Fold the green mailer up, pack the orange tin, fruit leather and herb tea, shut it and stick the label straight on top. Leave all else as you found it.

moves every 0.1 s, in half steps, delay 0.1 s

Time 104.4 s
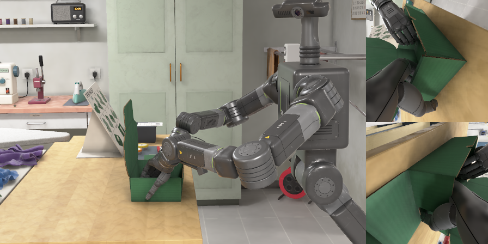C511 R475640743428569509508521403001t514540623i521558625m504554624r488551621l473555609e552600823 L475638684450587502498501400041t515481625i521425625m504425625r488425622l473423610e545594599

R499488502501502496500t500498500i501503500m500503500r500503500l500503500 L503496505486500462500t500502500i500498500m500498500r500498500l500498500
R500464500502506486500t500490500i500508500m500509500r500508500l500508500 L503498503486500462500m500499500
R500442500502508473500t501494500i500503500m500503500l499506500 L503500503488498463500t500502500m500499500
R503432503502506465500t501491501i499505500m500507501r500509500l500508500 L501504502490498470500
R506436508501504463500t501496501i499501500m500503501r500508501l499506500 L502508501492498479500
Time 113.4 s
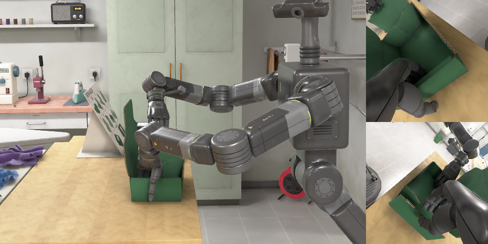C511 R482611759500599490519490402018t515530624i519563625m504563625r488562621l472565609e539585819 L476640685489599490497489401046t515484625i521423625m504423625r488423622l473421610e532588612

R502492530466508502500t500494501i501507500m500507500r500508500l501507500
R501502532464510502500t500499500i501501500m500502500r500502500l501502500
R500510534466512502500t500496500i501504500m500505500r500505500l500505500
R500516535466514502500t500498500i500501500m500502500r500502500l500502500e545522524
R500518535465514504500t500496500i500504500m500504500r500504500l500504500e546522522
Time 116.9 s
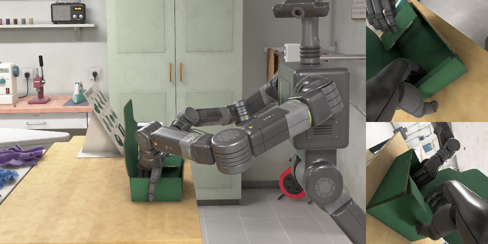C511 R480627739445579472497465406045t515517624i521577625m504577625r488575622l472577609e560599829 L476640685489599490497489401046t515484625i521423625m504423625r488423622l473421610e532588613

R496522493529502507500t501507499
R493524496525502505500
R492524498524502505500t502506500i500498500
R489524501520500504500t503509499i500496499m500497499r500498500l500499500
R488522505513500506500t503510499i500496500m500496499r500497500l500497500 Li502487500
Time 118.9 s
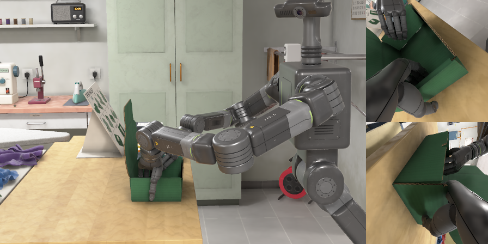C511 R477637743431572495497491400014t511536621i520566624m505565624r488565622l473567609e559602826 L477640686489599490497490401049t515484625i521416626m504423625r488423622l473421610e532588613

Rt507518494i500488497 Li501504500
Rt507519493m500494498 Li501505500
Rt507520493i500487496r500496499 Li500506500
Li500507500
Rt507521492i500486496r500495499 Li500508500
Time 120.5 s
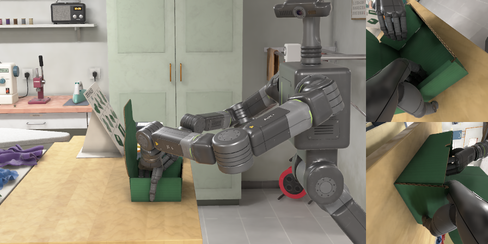C511 R477637742429571500497497400013t510535621i520564624m504563624r488562621l473565609e558603825 L477640686489599490497489401043t515484625i521429625m504423625r488423622l473421610e532589613

R494542498509500498500t506503501i501501501m500501501r500500501l500499500 Li501496501
R496538501t508514498i501495499m500498500 Li501495501
Rt507528491i500488497m500494498 Li500495500
R494534505t509536484i500484494m500491497 Li500495500
R494532505499500502500 Li500494500
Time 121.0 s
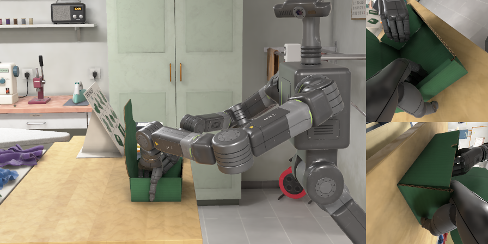C511 R477639742430571503497502400014t510533623i521562624m504562624r488562622l472564609e557604824 L477640686489599490497489401044t515484625i521427625m504423625r488423622l473421610e532588613

R495532503498498501500t509535483i500488495m500495498r500498500l500498500 Li500494501
R497530503495496503500 Li500493501
R497528503493494502500
R496522505486492498500 Li500493502
R496514507480492496500i499491496 Li500492502
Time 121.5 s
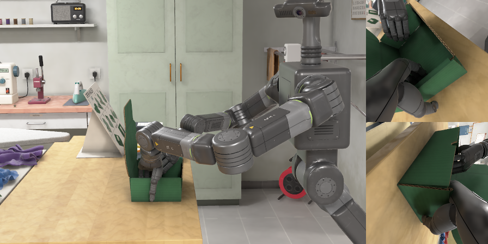C511 R477639742431572505494501400005t510536622i521556622m504557622r488560622l472562609e557604824 L477640685489599490497489401045t515484625i521425625m504423625r488423622l473421610e532588613

R496512507482492497500
R496512505i499490496 Li500492501
Rt509531484m501495498r500495498
Li500492501
Rt509531485
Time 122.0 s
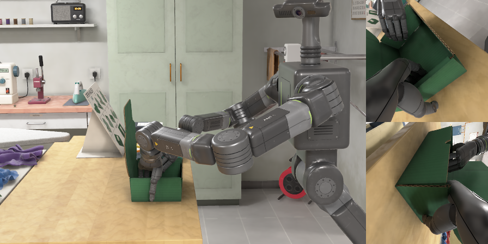C511 R476639743433574500493494400005t510538622i521557623m504558623r488560622l472562609e558603825 L477640685489599490496490401045t515484625i521424626m504423625r488423622l473421610e532588613

Rr500497499 Li500491500
Rt508525489i499494497m500497499
R500514500498492501500t507517494i500498499m500499500r500498499
R500514500499492504500t507511497i500501500m500501501r500499500
R499514498499492502500t506508498i500502500 Li500491501
R499514498501492502500t503505499i499500500r500499500
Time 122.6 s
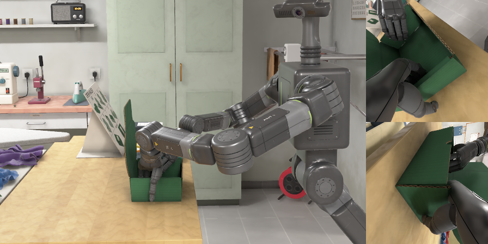C511 R476639743432573501494495400008t510536623i521558623m504559624r487560622l472562609e558603825 L477640685489599490496489401045t515484625i521424625m504423625r488423622l473421610e532588613

R499516498501494502500t499501499i500498499m500499499r500499500
R499516498501496502500t499500499i500499500m500501499r500502500l500502500
R499516498503496503500t500500499i500501500m500502500r500503500l500503500 Li500490501
R499518498505496504500i500501500m500502500
R499524498507498504500i500501500m500502501r500502500l500502500 Li499489501
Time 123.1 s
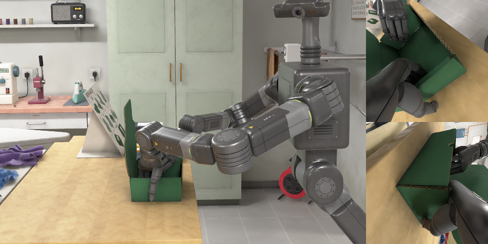C511 R476639742431573501496498400013t509532623i520560623m504560623r487561622l472564609e557603825 L477640685489599490496489401045t515484625i521424625m504423625r488423622l473421610e532588613

R498528499509500505500t506502501i500504502m500503502r500498500l500497500
R499530502t506506500i500502501m500501501
R499530504t507515496i500496499m500498499 Li500488501
R499528504501500504500t506525491i500489496m500495498
Rt508534484i500484494m500492497
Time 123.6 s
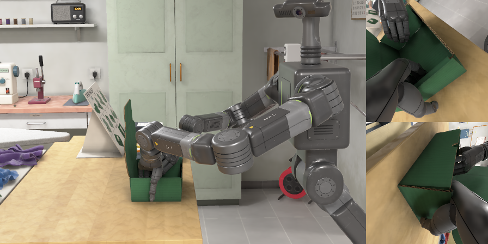C511 R476640742431572504497502400015t511532623i521562624m504561624r487560622l472562609e557604824 L477640685489599490496489401045t515484625i521424625m504423625r488423622l473421610e532588613

R501526504499500504500t508535483
R501526504497498503500t508535483i499484494m500493497r500499500 Li500488501
R499526504495498503500l500499500
R498520506491498502500
R500512508486496498500 Li500488501
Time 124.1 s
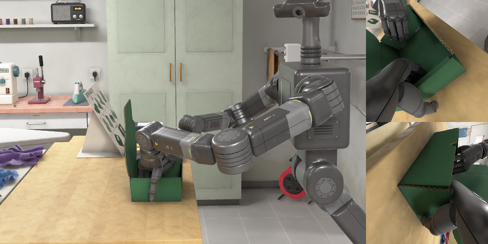C511 R476640742432573503496499400010t511534623i520559624m504559623r487559622l472561609e557603824 L477640685489599490496489401046t515484625i521423625m504423625r488423622l473421610e532588613

R500508508484496497500
Rm500495498
R501508504i500490495
hold
Li499491500
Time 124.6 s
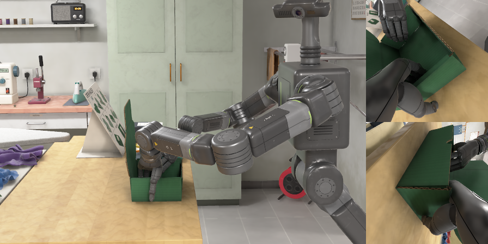C511 R476640743433575501493495400005t510536622i520555623m504557623r487559622l472561609e558603825 L477640685489599490496490401047t515484625i521420626m504423625r488423622l473421610e532588613

Ri500491496 Li499493500
R502510501i500493497 Li499496500
R499516502491488502500 Li500498501
R497522503 Li500501501
R497528503492486500500 Li500503500
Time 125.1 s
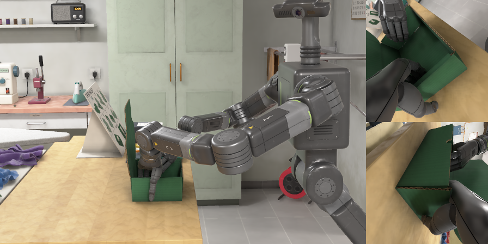C511 R475639743433574499493493400004t511536622i521554622m504556623r487559622l472561609e558603825 L477640686489599491496490401050t515484625i520415626m504423625r488423622l473421610e532588613

R495534503i499491496 L499514498497498503500t500499500i500500499
R493540504494486500500 L498500499498494512500i501507499
R493544504494486500500t505520492i500495498m500498499 L498490499503492524500t501497500i500499500m500501500r500501500l500501500
R494544505494486500500t501503499i500499500m500499500 L499492498507494531500t501488498i500504500m500504499
R495544503t501500500i501500500m500499500 L497502495511498534500t502480496i500507500m500507499r500502500l500502500
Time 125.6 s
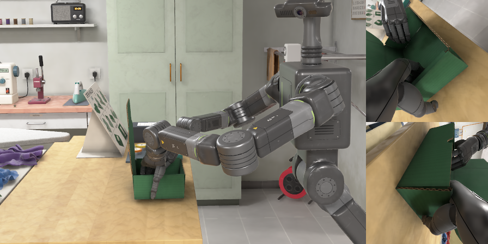C511 R475640743433575496496491400004t510536622i521554622m504556623r487559622l472561609e557602825 L478638686479597492501492400047t515482625i521417626m504423625r488423622l473421610e534589609

Rm500500501 L495508494512500537500t502477494i500511499m500507498
R494544505t502501500i500501500m500502500r500502500l500501500 L495506494511502539500t501490497i500508499m500504499r500502500l500502500
L497506497511502539500t498515503i500505500m500497501
R494542507t503500500i500504501m500504500r500504500l500504500 L496506501512500537500t498514504m500498502r500503500l500502500
R492534506i500502500 L492510500511498534500t498513503i500503500l500503500
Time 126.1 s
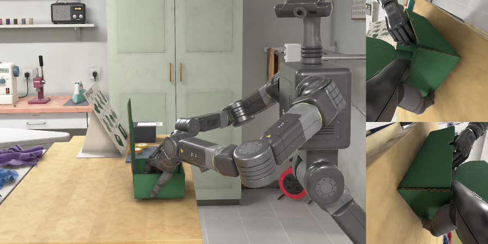C511 R475640742435575493499490400010t508531623i521555622m504558623r487561622l472561609e557601826 L477638684448586502502503400028t516471623i521427625m504429624r488425622l473423610e545593600

R491526508501496504500t505497500i500505501m500505501r500506500l500507500 L494514500508500529500t500503500i500503500m500501500r500503500
R493516510t507496500i500507501m500506501r500506500l500506500 L496520501506500521500t500501500i500502500m500501500
R493508508500496506500t508495501i500509502m500507501r500506500l500506500 L496524501505500512500i500499500r500502500l499502500
R493502508t504495501i500509502m500507501r500505500l500505500 L499536498t501495500i500501500m500501500
R494496507501496504500t501495501i500508501m500507501r500505500l500505500 L499542496t500499500i500501500m500501500l500499500
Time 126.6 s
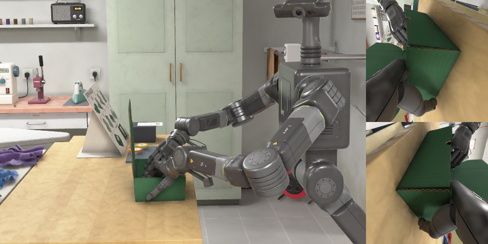C511 R475640742434575495499492400024t515526623i521564624m504566624r487569622l472570609e556601826 L475639685434574508501511401034t515478624i521429625m504429625r488429622l473427610e551598597

R494490507t499496501i500507501m500506501r500504500l500505500 L500542494497500503500t500497500m500501500l500501500
R494488505 Lt500501500
R498492499500498500500
hold
hold
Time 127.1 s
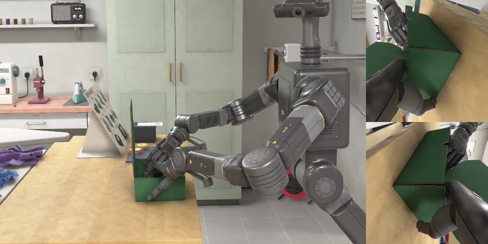C511 R475638743433574494501493400037t515521625i521573625m504573625r487573622l472576609e557599826 L475640686436576509501513401031t515476624i521430625m504430625r488430622l472428610e551597597

hold
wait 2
R494502498
hold
R494502498
hold
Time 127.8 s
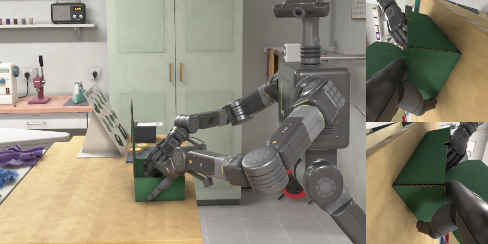C511 R474638743433574494501493400037t515521625i521573625m504573625r487573622l472576609e556600826 L475640686436576509501512401031t515476624i521430625m504430625r488430622l472428610e551597597

hold
R529468502 L504522493493496504500t500503500i500498500m500498500r500498500l500498500
R557434504 L510508495490490497500t500504500i500497500m500497500r500497500l500496500
R563418504496504499500 L511498499490490491500i500497500m500497500r500496500
R552420499493508496500m500499500r500499500l500499500 L512490503490492485500t500502500i500497500m500497500
R533424493490514491500 L507486504488496476500t500502500r500498500l500498500
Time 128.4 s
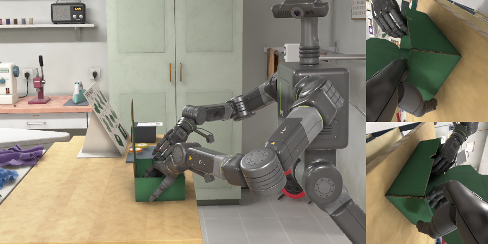C511 R483627744433574494500492400037t515521625i521573625m504573625r487573622l472576609e561595831 L477640685442581503506508400037t515479624i521428625m504427625r488427622l472425610e550598597

R512430489487520488500t500501500i500499500l500498500 L503490503488498469500t500502500i500498500m500498500r500498500l500498500
R494436484481524486500m500499500 L501496502489500466500t500502500
R487436481479526485500m501500500r500499500 L501496504491500462500t500502500i500498500m500498500r500498500l500498500
R483436478478528483500t500506499i500497500m500499500 L501494504491498462500e456474535
R483436478478528483500t500502500i500498500m500498500r500498500l500499500 L501496504490498464500t500502500i500498500m500498500r500498500l500498500
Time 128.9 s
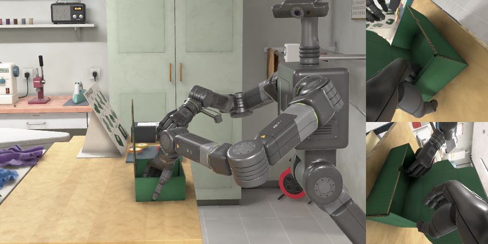C511 R486610741441580495481480404035t515522625i521572625m504572625r487572622l472574609e558593830 L479639686467594493509496400042t515482624i521425625m504425625r488424622l472422610e541593604

R485438481479528485500t500504500i500498500m500499500 L501502502492500471500r500499500
R487438481479528485500t500499500m500498500r500498500l500498500 L503508503494500477500
R487438481480528484500 L502516501
R485434479478530483500t499500500i500499500m500498500l500498500 L502518499499500496500
R485436479479528485500t500505500i500498500m499500500 L503516497
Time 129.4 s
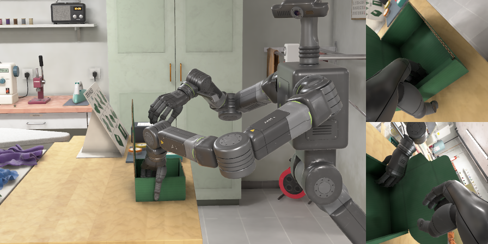C511 R482594736452587493454468417030t515525624i521569625m504570625r487570622l472572609e546594822 L479640687490599488507488401045t515483624i521424625m504423625r488422622l473420610e534590611

R485438481479528485500t500501500m500499500r500499500l500498500
R482438482479528485500t500503500i500498500m500499500 Li501497501
R483438480480528484500t500499500i500499500m500498500r500498500
R482442478482530484500 Li501496502
R476446474483530487500
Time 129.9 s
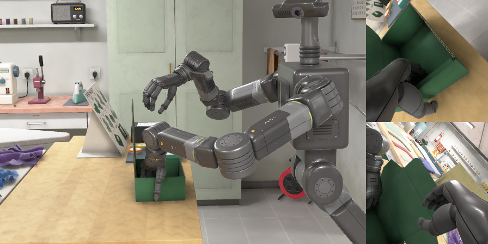C511 R478578731462592487430462439025t515527624i521567625m504568625r487568622l472570609e534589812 L479640687490599489507490401045t515483624i521425624m504423625r488422622l473420610e534591611

R467454465488532490500 Li501495502
R457466456495534494500 Li501494501
R448478449503534497500
R446490449507532498500 Li501493501
R454506459506524500500
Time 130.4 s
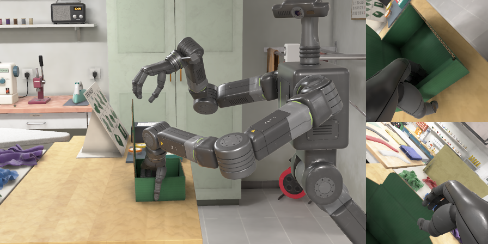C511 R468568722466594490413465466025t515526624i521567625m504567625r487567622l472570609e521580795 L479640687490599489507490401045t515483624i521425625m504423625r488422622l473420610e534591611

R464522475504516501500 Li501493501
R472538490502508501500e499510489
R480544498 Li501493500
R489530503
Li501492500
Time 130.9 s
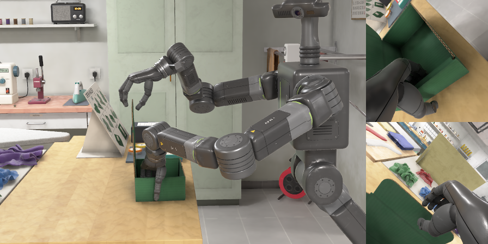C511 R459575715466594497409467476025t515526624i521567625m504567625r487567622l472570609e519580786 L479640687490599489507490401045t515483624i521424625m504423625r488422622l473420610e534591611

Li501492501
Rt500502500i500497500m500498500r500497500l501497500
Rt500505500i500495500m500495500r500494500l501495500 Li501492501
Ri500495500l500495500
Rt500504500i500494500m500495500r500494500l500495500
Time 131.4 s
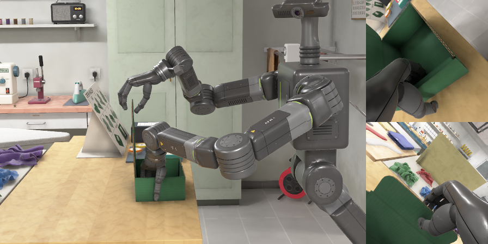C511 R459576715466594497409466476021t515528624i521564626m504565625r487565622l473567609e519580786 L479640687490599489507490401045t515483624i521424625m504423625r488422622l473420610e534591611

Rt500504500i500494500m500495500r500494500l500495500 Li501492501
Rt500504500i500494500m500495500r500494500l500494500
Rt500505500i500494500m500495500r500494500l500494500 Li501491501
Rt500505500i500494500m500495500r500494500l500494500
Rt500505500i500495500m500495500l500494500
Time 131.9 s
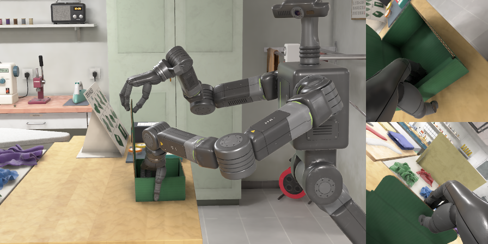C511 R459576715466594497409466476007t515534625i521556626m504557625r487556622l472559609e519580786 L479640687490599489507490401045t515483624i521424625m504423625r488422622l473420610e534591611

Rt500501500i500498500m500495500 Li501491502
Rt501508497i499494497m500499499r500496500l500495500
Rt502522491i499487494m501497497
Rt504534484i498482492m501495496
Rt504534483i498481491m501494497 Li501490500
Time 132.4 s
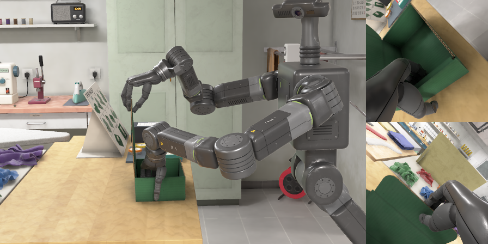C511 R459576715466594497409467476000t515537624i521552625m504552624r487549622l472551610e519580786 L479640687490599489507490401045t515483624i521424626m504423625r488422622l473420610e534591611

Ri497480491r501495497l501499500
Rm500494497r502494497l501497499
hold
Ri498480490 Li501490501
hold
hold
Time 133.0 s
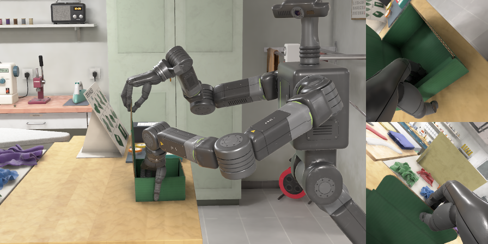C511 R459576715467594497409467476000t516538624i522552626m504550623r488548622l472549609e519580786 L479640687490599489507490401045t515483624i521423626m504423625r488422622l473420610e534591611

hold
R494504500499500516500 Li501489500
R487508500499500533500
R491516502499500539500
R498522501496500541500
R512526503497500539500
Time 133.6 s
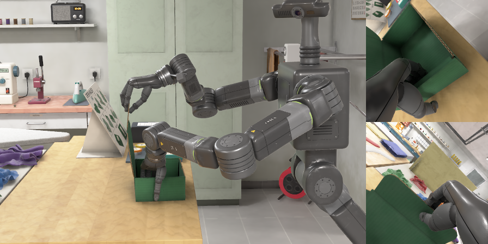C511 R456577715450587496416451476000t516538624i522552625m504550623r488548622l472550609e521585789 L479640686490599489507490401046t515483624i521423625m504423625r488422622l473420610e534591611

R526530504497500539500 Li501490501
R532532503499500539500
R530536503497500539500e540554527
R526538504497500537500t503530485i497479490r500495497l501499499
R520540502497500537500
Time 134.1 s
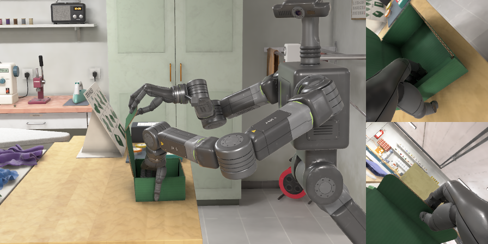C511 R462579716423563494439424478000t516540623i522552626m504551623r488548622l473549609e529598796 L480640686490599489507490401046t515483624i521422625m504423625r488422622l473420610e534591611

R518540503497502537500 Li501491501
R516540503497502537500
R512540503497500537500e539542508
R508540502497500537500e534536506 Li502491501
R508538502498500535500
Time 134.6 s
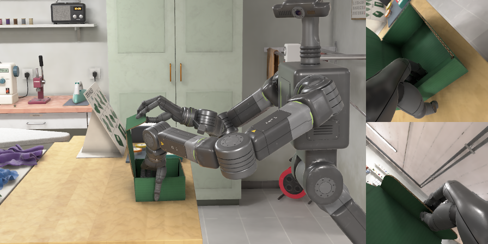C511 R466585716406533493469407480000t516540623i521553626m504551623r487548621l474548608e539610800 L480640686490599489507490401046t515483624i521423625m504423625r488422622l473420610e534591611

R506534502497500530500t502523490i498483493m500496498r501497499
R504514501498500506500t500508497i499494498m500499499r500499500
R501492502502500480500t500500499i499501500m500501500r500501500
R502478501503500468500t500500499i499502500r500502500l500502500
R501478502503500468500t500501499i500500499r500501500l500501500
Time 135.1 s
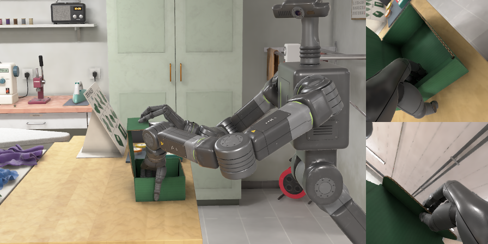C511 R468588716402520492482403481000t516538624i521553626m504551623r487548621l474548608e543614800 L479640687490599489507490401046t515483624i521423626m504423625r488422622l473420610e534591611

R499482502502500473500t500501500i500500499m500501500r500501500l500501500
R498482501501500475500t500497500i500503500m500504500r500504500l500504500
R496486501501502477500t499491501i500512500m500511501r500511500l499513501
R498484501502500480500t499495500i500507499m500508501r500509500l499511501
R502482501501500482500t499492500i499510498m500509501r501509499l499512501
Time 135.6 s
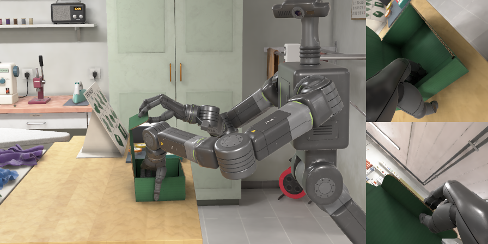C511 R468584716410543493459411480008t516535624i521559626m504557624r487554621l473554608e538610799 L479640687490599489507490401046t515483624i521423626m504423625r488422622l473420610e534591611

R506480502501500484500t500496500i500504499m500505501r500508500l500508500
R506486502501500490500i500502501l500506500 Li501490500
Ri500499501r500504501
hold
Ri500499500l500501500
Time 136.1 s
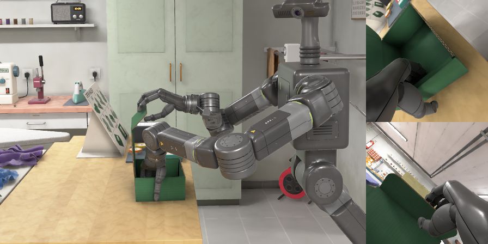C511 R469581716415553493449416478023t515528624i521566625m504566625r487566622l473568609e535606798 L479640687490599489507490401046t515483624i521423625m504423625r488422622l473420610e534591611

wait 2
R502498501
R503498503
R505496504
Li501491501
hold
R499500502
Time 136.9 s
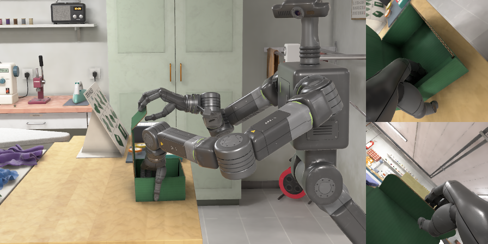C511 R470581717415553493450416478023t515528624i521566625m504566625r488566622l473568609e535606798 L479640687490599489507490401046t515483624i521423625m504423625r488422622l473420610e534591611

hold
R509494505501500498500r500501500e496492505 L504510499
R536476513499498496500e497484512 L504492499
R555464527499496489500t500497500i500503500m500503500r500503500l500503500e499476525 L508466500i501491501
R544472549498492479500e510466551 L512426502i501496501
R522488567498488470500t500496500i500504500m500504500r500504500l500504500 L520400497i499506500
R508496578498486464500t500496500i500504500m500504500r500504500l500504500 L522394483i499508499
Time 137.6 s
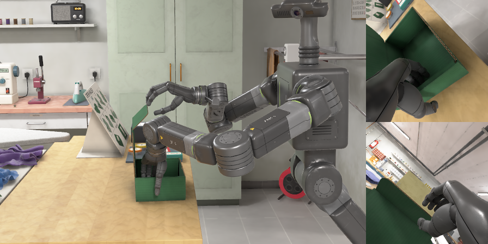C511 R477576722420559491444421477027t515526624i521568625m504568625r488569622l473570609e535601804 L480634686491599488507489401050t515483624i522414626m504423625r488422622l473420610e534588610

R504500578498486464500t500496500m500504500l500504500 L523406465i499507499
R502504578498488464500t500496500i500504500m500504500r500504500l500504500 L521420444500498500500
R502512576500494466500t500497500i500503500m500503500l500503500 L520436433502494499500
R504520578499500468500t500495500i500505500m500505500r500505500l500505500 L513452435509488498500
R504528578500504471500i500503500m500503500r500503500l500503500 L507470450515482498500t500501500r500499500
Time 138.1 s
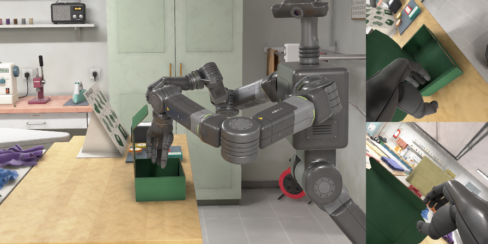C511 R479578742443581483425441471038t515520624i521574626m504574625r487574622l473576609e547589825 L486611676490599488509489401046t515484624i521422626m504423625r488422622l473420610e538578600

R503538582504510474500t500494500i500505500m500505500r500505500l500505500e551468545 L499484462521476498500e544500459
R503544582505516475500t500497500i500503500m500503500r500503500l500503500 L496492470525472499500i500499500m500499500l500499500
R502546584505518476500t500495500i500506500m500506500r500506500l500505500 L493494473525470499500
R502548584505520476500t500497500i500503500m500503500r500503500l500503500 L495496474525470499500m500499500r500499500
R502550584507520477500t500494500i500506500m500506500r500506500l501503500 L495494474525470499500
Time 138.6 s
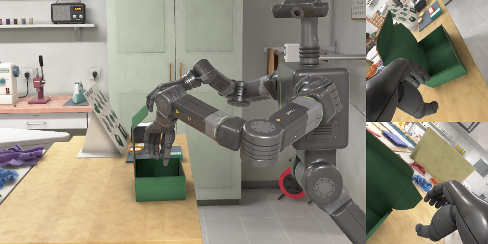C511 R480589763463592489410461478051t515514624i521580626m504580625r487580622l472582609e560582836 L486606667492600505530507405047t515484624i521422625m504422625r488422622l473420610e549578590

R502542571506518481500m500504500l501502500 L495496474525470499500t501501500m500499500r500499500l500499500
R502524542503510488500l500502500 L495496474525470499500
Rl499502500 L495496474525472499500i500499500r500499500
R500500500 L495494474525472499500t500501500
Rl500501500 L496496472525470499500i500499500m500499500r500499500l500499500
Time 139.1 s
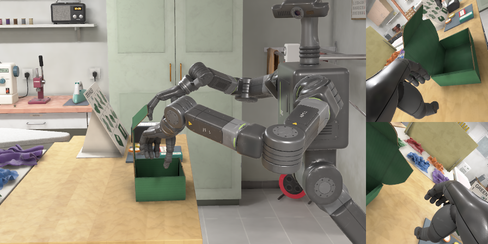C511 R480597778475597496404474488062t515508624i521586626m504586625r487586622l473587609e566579840 L484605661489596525554527420049t515485624i521421625m504421625r488421622l473419610e561580582

L497496474525470499500
L497496474525470499500t500501500i500499500r500499500
R502498501 L497496476525470499500
L497496476525470499500t500501500i500499500m500499500r500499500l500499500
L497498474525470499500t500501500
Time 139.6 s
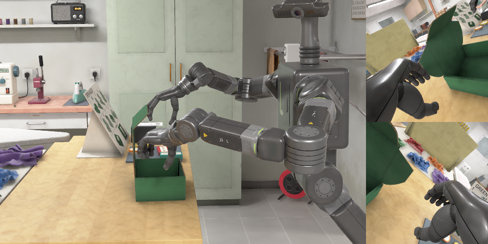C511 R480597778475597496404474488062t515508624i521586626m504586625r487586622l473588609e566579840 L483604655480588542573542446051t515486624i521420625m504420625r488419622l473418610e573579577

L497498474525470499500t500501500i500499500r500499500
L495498475525470499500
L495496475525470499500t500501500i500499500m500499500l500499500
L496496478525472499500
L498498479525472499500t500501500i500499500r500499500
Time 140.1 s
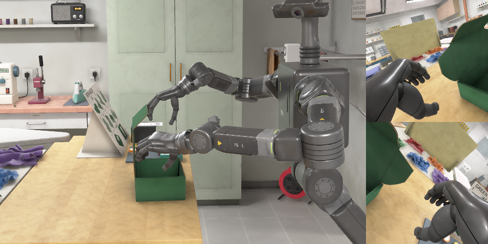C511 R480597778475597497404474488062t515508624i521586626m504586625r487586622l473588609e566579840 L481603648467578554583551478053t515487624i521419625m504419625r488418622l473416610e582575574

L497496480526472497500
L496496478526470497500t500501500i500499500m500499500e529556509
L494496477525470499500e531576515
L495498475527468500500t500501500i500499500r500499500l500499500
L495498474527468500500
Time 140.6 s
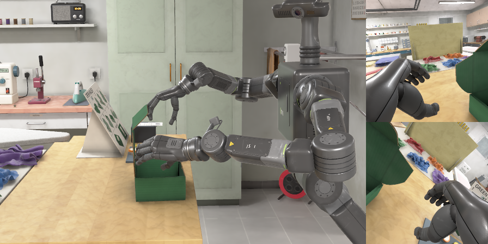C511 R480597778474597496404474488062t515508624i521586626m504586625r487586622l473588609e567579840 L480602643453565560585551511055t515488624i521418625m504418625r487418622l473415610e589585575

L497498476525470499500t500501500m500499500r500499500
L496496478525470499500
L496496478525470499500t500501500i500499500r500499500
L496498478525470499500
L496498478525470499500t500501500m500499500r500499500l500499500
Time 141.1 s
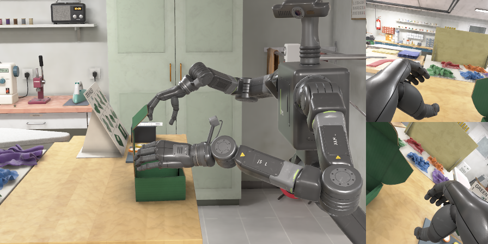C511 R480597778475597497404474488062t515508624i521586626m504586625r487586622l473588609e566579840 L478601637437551559578544545057t515489624i521417625m504417625r487417622l473414610e595608586

L496496480525470499500
L495496482525470499500t500501500i500499500m500499500r500499500
L495496482525470499500t500501500e489556566
L496496480525470499500t500501500i500499500m500499500r500499500l500499500
L496498480526470497500t500501500
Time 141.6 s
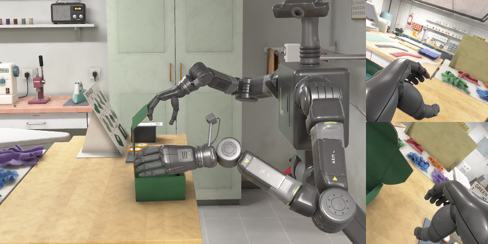C511 R480597778475597497404474488062t515508624i521586626m504586625r487586622l473588609e566579840 L477600631422538550562530573059t515490624i521416625m504416625r487415622l473413610e595626602

L493498481526470497500t500501500i500499500m500499500r500499500
L493496481525470499500
L496494480523470499500t500501500m500499500
L496496480525470499500
L495496482523472501500
